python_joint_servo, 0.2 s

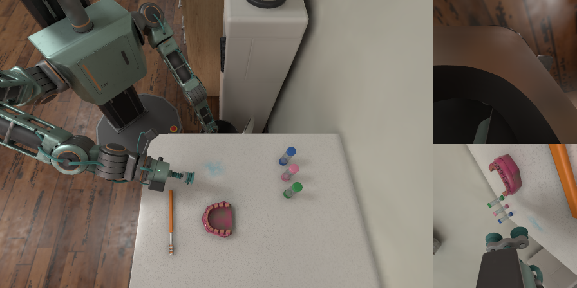R joints 143 21 26 94 -12 3 62, 710 -106 999, 75 58 -32, -37 -3 -93, 40. L joints 50 -2 -10 40 -6 -7 -76, 424 260 166, 4 1 -100, -99 -9 -4, 40. Torso joints 431. Camera 869 -188 1559, -29 32 -90, 71 70 2
right.servo_j([2.499, 0.370, 0.454, 1.646, -0.203, 0.047, 1.081])
right.gripper.move(0.040)
left.servo_j([0.878, -0.031, -0.176, 0.704, -0.103, -0.126, -1.327])
left.gripper.move(0.040)
torso.move(0.431)

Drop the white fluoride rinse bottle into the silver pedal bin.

right.servo_j([2.498, 0.370, 0.453, 1.648, -0.204, 0.049, 1.079])
left.servo_j([1.055, -0.042, -0.147, 1.000, -0.095, -0.010, -1.367])
torso.move(0.432)
